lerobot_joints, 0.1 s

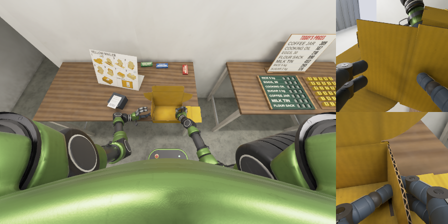R joints -15 -14 86 56 -21 44, 520 -121 27, 82 -17 -54, -14 -98 10, 0, tips 0 -6 141, 12 7 145, -12 8 143. L joints 27 5 56 62 -90 -117, 455 160 97, 27 -92 28, 0 -29 -96, 66, tips 0 43 146, 12 -40 146, -12 -40 146. Torso joints 708. Base. Head 0 66. Camera 87 2 910, 41 0 -91, 0 -100 0
{"right_j1.pos": -15.4, "right_j2.pos": -14.4, "right_j3.pos": 86.2, "right_j4.pos": 56.1, "right_j5.pos": -20.6, "right_j6.pos": 44.0, "right_grip.pos": 0, "right_thumb_x.pos": 0.0, "right_thumb_y.pos": -5.8, "right_thumb_z.pos": 140.5, "right_index_x.pos": 11.5, "right_index_y.pos": 7.0, "right_index_z.pos": 145.3, "right_middle_x.pos": -11.5, "right_middle_y.pos": 8.0, "right_middle_z.pos": 143.4, "left_j1.pos": 27.5, "left_j2.pos": 5.4, "left_j3.pos": 56.0, "left_j4.pos": 62.3, "left_j5.pos": -90.2, "left_j6.pos": -116.8, "left_grip.pos": 52, "left_thumb_x.pos": 0.0, "left_thumb_y.pos": 42.7, "left_thumb_z.pos": 146.0, "left_index_x.pos": 11.5, "left_index_y.pos": -40.4, "left_index_z.pos": 146.4, "left_middle_x.pos": -11.5, "left_middle_y.pos": -40.4, "left_middle_z.pos": 146.3, "t1.pos": 707.6, "forward.pos": 0.0, "left.pos": 0.0, "turn_left.pos": 0.0, "pan.pos": 0.0, "tilt.pos": 66.0}

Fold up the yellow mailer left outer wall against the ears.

{"right_j1.pos": -15.7, "right_j2.pos": -14.1, "right_j3.pos": 83.6, "right_j4.pos": 61.8, "right_j5.pos": -19.3, "right_j6.pos": 38.1, "right_grip.pos": 0, "right_thumb_x.pos": 0.0, "right_thumb_y.pos": 12.8, "right_thumb_z.pos": 129.9, "right_index_x.pos": 11.5, "right_index_y.pos": -13.9, "right_index_z.pos": 135.0, "right_middle_x.pos": -11.5, "right_middle_y.pos": -7.2, "right_middle_z.pos": 136.1, "left_j1.pos": 26.1, "left_j2.pos": 3.6, "left_j3.pos": 62.8, "left_j4.pos": 57.7, "left_j5.pos": -89.8, "left_j6.pos": -113.2, "left_grip.pos": 53, "left_thumb_x.pos": 0.0, "left_thumb_y.pos": 42.7, "left_thumb_z.pos": 145.0, "left_index_x.pos": 11.5, "left_index_y.pos": -40.7, "left_index_z.pos": 146.4, "left_middle_x.pos": -11.5, "left_middle_y.pos": -40.7, "left_middle_z.pos": 146.4, "t1.pos": 706.4, "forward.pos": 0.0, "left.pos": -0.1, "turn_left.pos": 0.0, "pan.pos": 0.0, "tilt.pos": 66.0}
